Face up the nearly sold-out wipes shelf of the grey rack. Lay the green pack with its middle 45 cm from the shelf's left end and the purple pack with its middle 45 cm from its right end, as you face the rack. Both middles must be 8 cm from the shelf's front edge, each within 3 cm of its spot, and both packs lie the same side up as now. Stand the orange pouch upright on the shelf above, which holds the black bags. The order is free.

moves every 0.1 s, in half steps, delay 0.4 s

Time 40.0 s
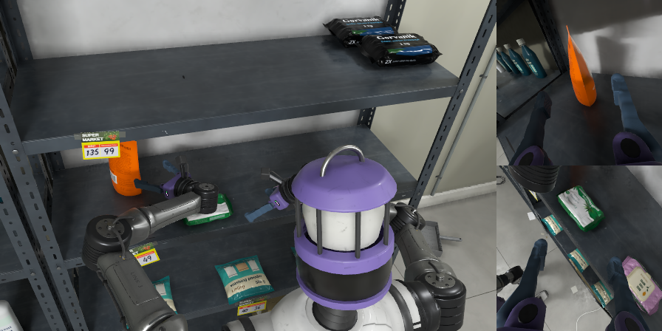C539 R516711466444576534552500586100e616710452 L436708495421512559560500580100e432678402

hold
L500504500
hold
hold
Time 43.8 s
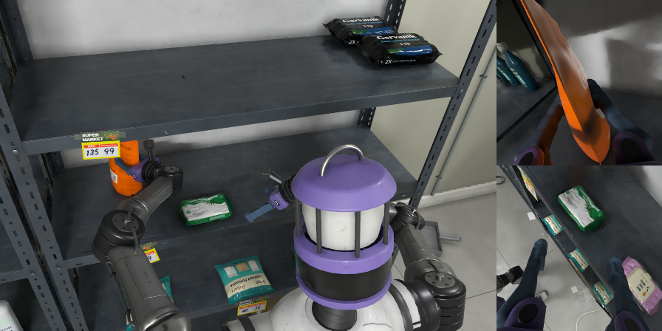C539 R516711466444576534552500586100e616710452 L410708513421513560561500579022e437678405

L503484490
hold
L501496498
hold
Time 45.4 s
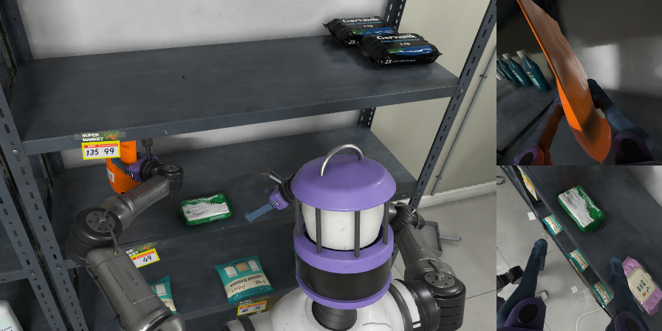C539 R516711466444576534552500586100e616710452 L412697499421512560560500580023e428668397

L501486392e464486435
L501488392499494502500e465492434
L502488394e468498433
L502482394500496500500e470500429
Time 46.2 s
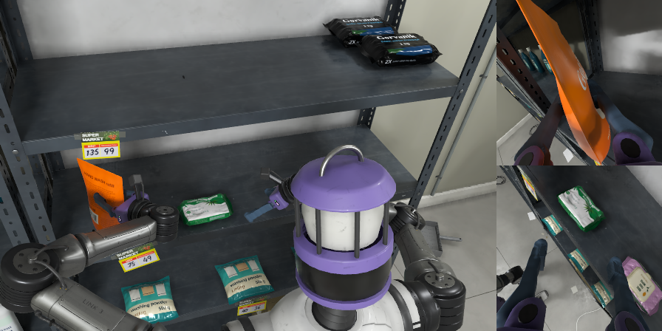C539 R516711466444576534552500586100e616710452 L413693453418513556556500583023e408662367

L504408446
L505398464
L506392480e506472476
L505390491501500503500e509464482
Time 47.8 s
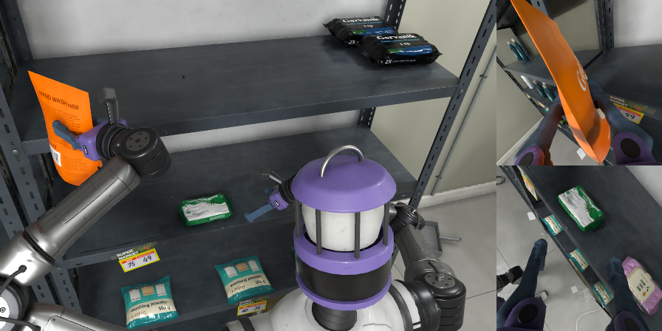C539 R516711466444576534552500586100e616710452 L415614425418513556557500582023e410641340

L488488603501502503500e530486566
L487496604e532492567
L487500604e535496571
L489502601e537500570
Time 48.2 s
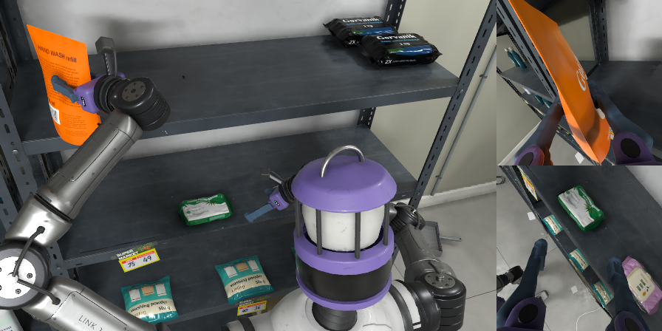C539 R516711466444576534552500586100e616710452 L414600440419513557558500582023e418632349

L492510587e531506560
L494520567e521512545
L494528540e506512526
L498530517
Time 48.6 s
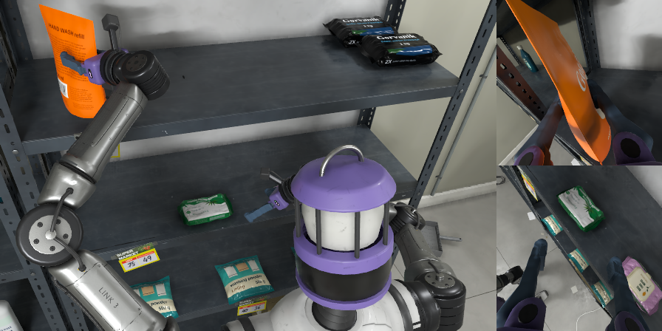C539 R516711466444576534552500586100e616710452 L411599463419513558558500581023e426630365

L499524502
L501516498
L501508498
hold
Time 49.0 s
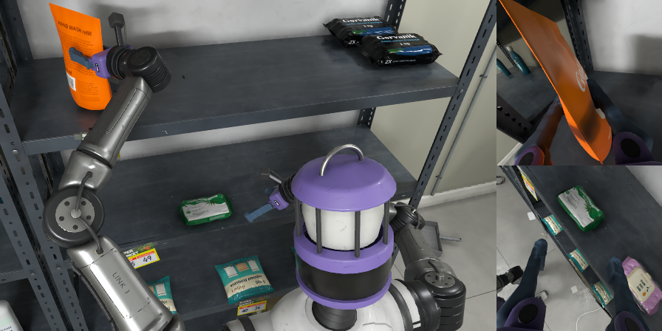C539 R516711466444576534552500586100e616710452 L410605476419512558558500581023e431631375

hold
hold
L500504500500500500540
L500504500500500500540
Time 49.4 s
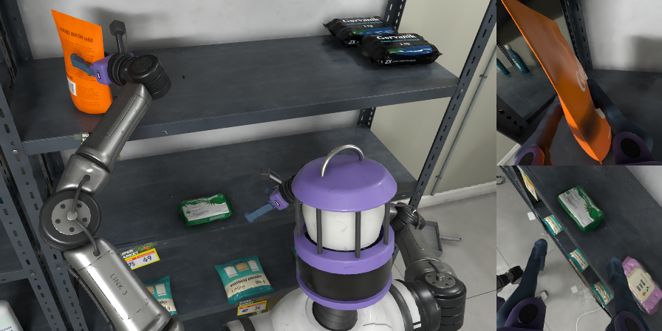C539 R516711466444576534552500586100e616710452 L410608476419512558558500581023e429633375

L500502500500500500540
L500502500498500499540
L500502500500500500540
L502500501500500500537
hold
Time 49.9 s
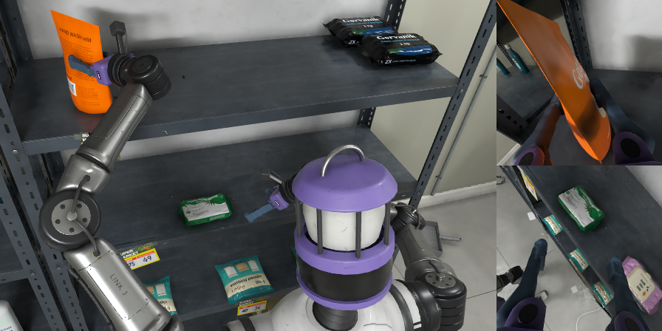C539 R516711466444576534552500586100e616710452 L410608476419512558558500581046e429633375

L500500500
L506500494
L516500488
L536498476
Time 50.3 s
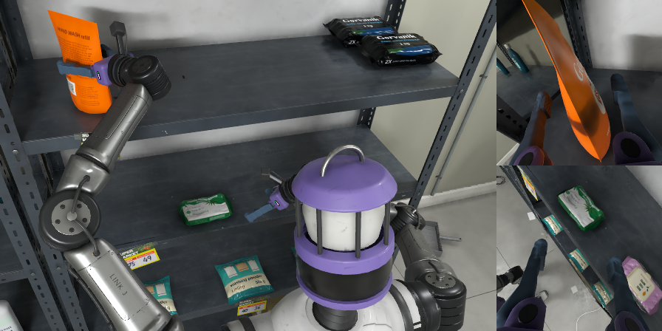C539 R516711466444576534552500586100e616710452 L410608477419512558558500581100e429633375

L560498460
L577498448
L586500442
L586500442e515474481
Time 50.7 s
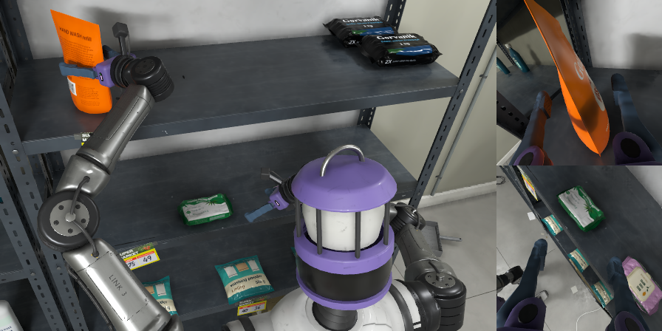C539 R516711466444576534552500586100e616710452 L412609475419512558558500581100e429633374

L581500446e520474484
L567500456
L545500472
L524500485
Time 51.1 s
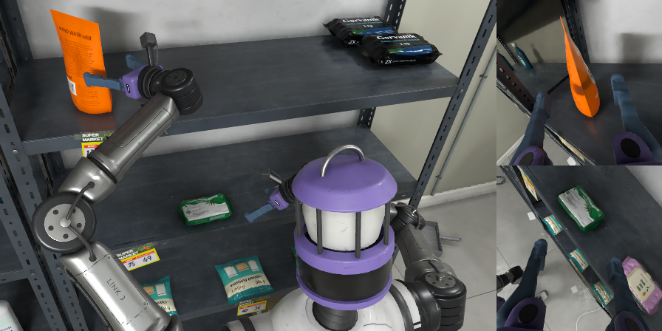C539 R516711466444576534552500586100e616710452 L430608463420512558559500581100e429630370

hold
hold
hold
hold
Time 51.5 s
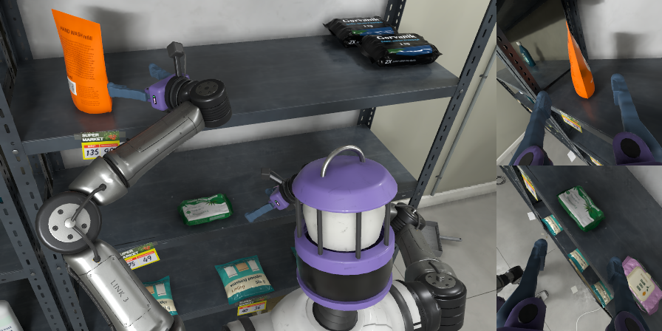C539 R516711466444576534552500586100e616710452 L442608454420512558559500581100e433625368

hold
hold
hold
hold
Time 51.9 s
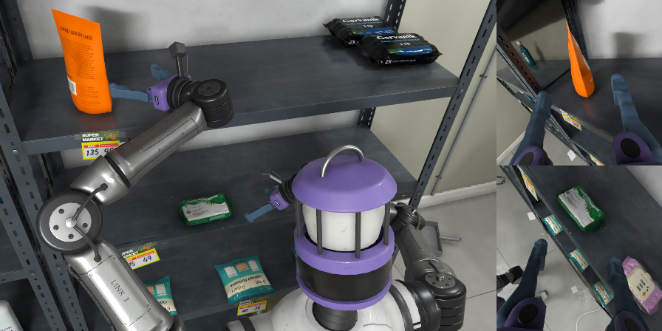C539 R516711466444576534552500586100e616710452 L443608454419512558558500581100e433625368

hold
hold
hold
hold
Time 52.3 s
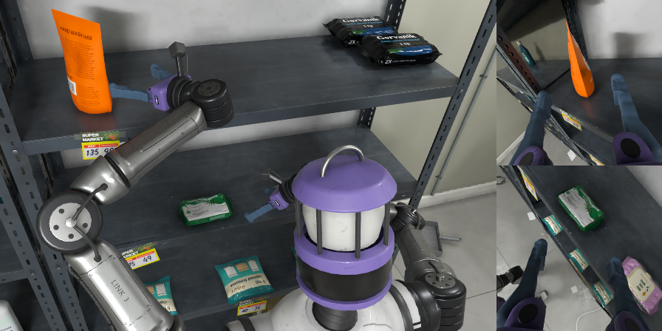C539 R516711466444576534552500586100e616710452 L443608454419512558558500581100e433625368

hold
hold
hold
hold
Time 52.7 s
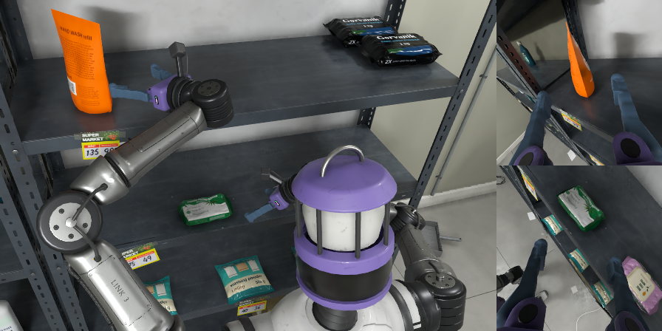C539 R516711466444576534552500586100e616710452 L443608454419512558558500581100e433625368

hold
hold
hold
hold
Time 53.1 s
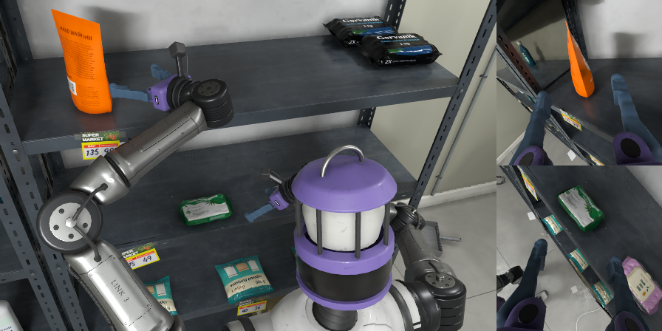C539 R516711466444576534552500586100e616710452 L443608454419512558558500581100e433625368

hold
hold
hold
hold
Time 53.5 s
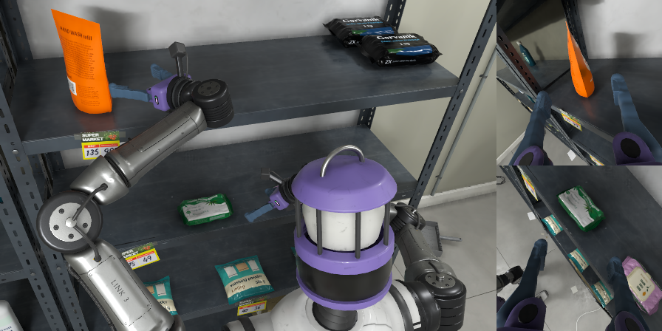C539 R516711466444576534552500586100e616710452 L443608454419512558558500581100e433625368

done
